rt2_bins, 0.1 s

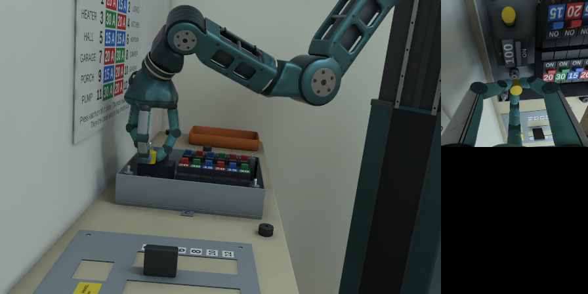R 504 -197 86, -1 0 -100, -27 96 0, 14, tips 0 -13 151, 15 9 152, -14 8 152. Base. Camera 901 513 300, -61 -76 -23, -79 60 10

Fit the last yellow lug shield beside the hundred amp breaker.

0 128 128 125 128 128 128 210 128 126 130 129 130 130 127 130 131 128 128 128
